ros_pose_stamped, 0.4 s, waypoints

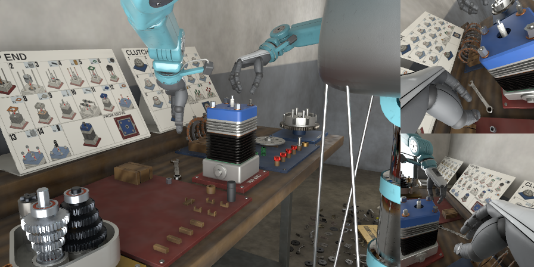R 515 -29 210, -32 39 -86, 52 84 19, 21, tips 15 29 125, 21 65 125, 4 65 125. L 453 241 146, 0 -1 -100, -83 55 0, 10, tips 16 -29 124, 15 -65 125, 6 -43 74. Base. Camera -312 704 340, 80 -55 -23, -57 -82 -1
right_pose: {position: {x: 0.5153, y: -0.0293, z: 0.2105}, orientation: {x: -0.240, y: -0.934, z: -0.154, w: 0.213}}
right_gripper: {position: 0.0209}
right_thumb: {thumb_x: 0.0150, thumb_y: 0.0287, thumb_z: 0.1246}
right_index: {index_x: 0.0208, index_y: 0.0647, index_z: 0.1250}
right_middle: {middle_x: 0.0042, middle_y: 0.0646, middle_z: 0.1250}
left_pose: {position: {x: 0.4527, y: 0.2406, z: 0.1455}, orientation: {x: 0.473, y: -0.881, z: 0.003, w: 0.004}}
left_gripper: {position: 0.0100}
left_thumb: {thumb_x: 0.0157, thumb_y: -0.0293, thumb_z: 0.1242}
left_index: {index_x: 0.0152, index_y: -0.0654, index_z: 0.1250}
left_middle: {middle_x: 0.0065, middle_y: -0.0432, middle_z: 0.0739}
base: {forward: 0.0000, left: 0.0000, turn_left: 0.000}

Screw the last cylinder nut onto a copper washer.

right_pose: {position: {x: 0.5152, y: -0.0296, z: 0.2106}, orientation: {x: -0.240, y: -0.934, z: -0.154, w: 0.213}}
right_gripper: {position: 0.0207}
right_thumb: {thumb_x: 0.0155, thumb_y: 0.0293, thumb_z: 0.1243}
right_index: {index_x: 0.0208, index_y: 0.0647, index_z: 0.1249}
right_middle: {middle_x: 0.0042, middle_y: 0.0648, middle_z: 0.1251}
left_pose: {position: {x: 0.4612, y: 0.2703, z: 0.0479}, orientation: {x: 0.609, y: -0.793, z: 0.001, w: 0.001}}
left_gripper: {position: 0.0099}
left_thumb: {thumb_x: 0.0157, thumb_y: -0.0298, thumb_z: 0.1242}
left_index: {index_x: 0.0151, index_y: -0.0652, index_z: 0.1249}
left_middle: {middle_x: 0.0063, middle_y: -0.0435, middle_z: 0.0738}
base: {forward: 0.0000, left: -0.0001, turn_left: 0.000}
